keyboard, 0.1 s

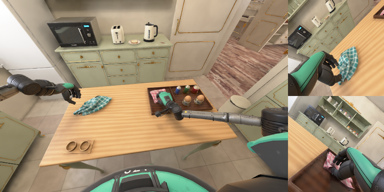R 111 537 461, -16 82 54, -23 -57 79, 16, tips 15 32 124, 21 64 125, 4 63 126, -12 64 121, -28 66 109. L -383 413 353, 0 100 -1, -9 -1 -100, 29, tips 15 -25 124, 21 -68 125, 4 -69 125, -12 -68 121, -28 -70 109. Base. Head -8 46. Camera 566, 0 74 68, 100 0 0

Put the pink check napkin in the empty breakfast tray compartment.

R> d3 r3 s8 z7 thumb 0 -1 0 L> x1
